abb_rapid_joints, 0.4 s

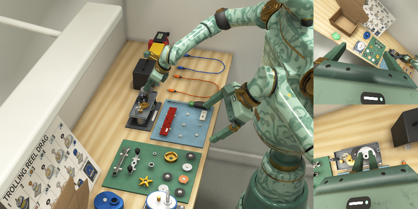R joints 43 56 -63 92 54 -70 -96, 521 -393 133, 49 -18 -86, -35 -94 -1, 17. L joints 64 79 -26 137 118 -104 -90, 391 306 518, 66 -17 -73, -2 -98 21, 110. Torso joints 474. Base. Camera 636 1298 1396, -7 -77 -63, -99 10 -1
T_ROB_R: MoveAbsJ [43.4,55.7,-63.3,91.9,53.8,-69.6,-95.5], vmax, fine, tool0;
T_ROB_R: g_MoveTo 17.0;
T_ROB_L: MoveAbsJ [64.0,79.2,-25.8,136.6,117.7,-103.5,-89.8], vmax, fine, tool0;
T_ROB_L: g_MoveTo 110.0;
Set_torso [473.6];
Set_base [0.0,0.0,0.0];

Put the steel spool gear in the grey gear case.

T_ROB_R: MoveAbsJ [43.0,55.2,-63.5,91.1,53.1,-68.9,-95.6], vmax, fine, tool0;
T_ROB_R: g_MoveTo 0.0;
Set_base [0.0,-0.1,0.0];
